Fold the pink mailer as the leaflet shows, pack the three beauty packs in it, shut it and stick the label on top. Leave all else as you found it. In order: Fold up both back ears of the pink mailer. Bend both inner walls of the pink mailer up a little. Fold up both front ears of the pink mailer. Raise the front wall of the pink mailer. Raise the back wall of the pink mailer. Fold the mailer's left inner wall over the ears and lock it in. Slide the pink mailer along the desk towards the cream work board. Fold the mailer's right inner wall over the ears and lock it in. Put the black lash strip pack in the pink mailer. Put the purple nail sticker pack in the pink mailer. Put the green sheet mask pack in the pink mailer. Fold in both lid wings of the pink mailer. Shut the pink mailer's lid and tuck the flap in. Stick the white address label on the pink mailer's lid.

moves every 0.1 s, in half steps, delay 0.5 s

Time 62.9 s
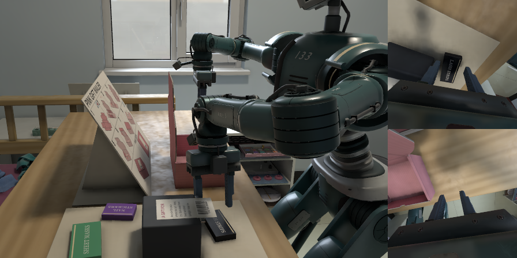C519 R508583555500600500489500599035e549539617 L514610429505598483596499528058e540541371

hold
L500498500500500500497
L500500500500500500496
hold
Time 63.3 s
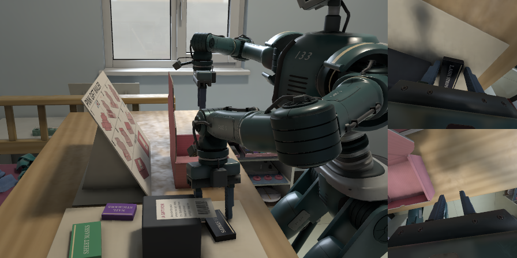C519 R508583555500600500489500599035e549539617 L514615428505599484596500528058e540544371

L500500500500500500497
hold
L500500500500500500497
hold
L500500500500500500497
hold
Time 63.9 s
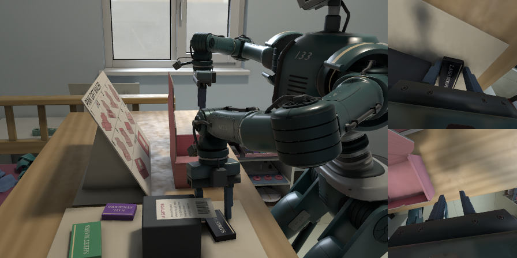C519 R508583555500600500489500599035e549539617 L514615428505599484596500528051e540544371

L500500500500500500497
hold
hold
hold
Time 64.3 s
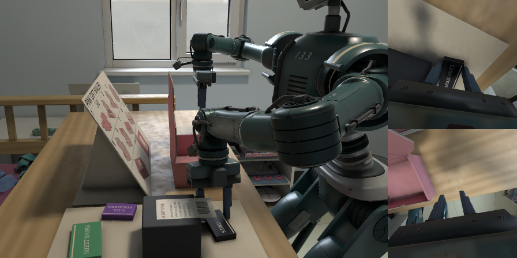C519 R508583555500600500489500599035e549539617 L514615428505599484596500528048e540544371

hold
L508472506e497480501
L516442512
L516418521
L514406531
L507414550498502499500
L500434569498506499500
L490464589500506500500
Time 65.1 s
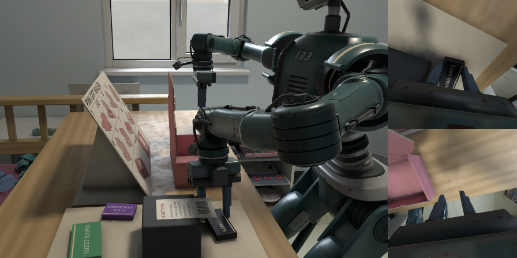C519 R508583555500600500489500599035e548539617 L515613429505599484596500528044e540542371

L484488601500508500500e429484588
L483500608500508500500e432488598
L483502608500508500500
L482502607503510499500
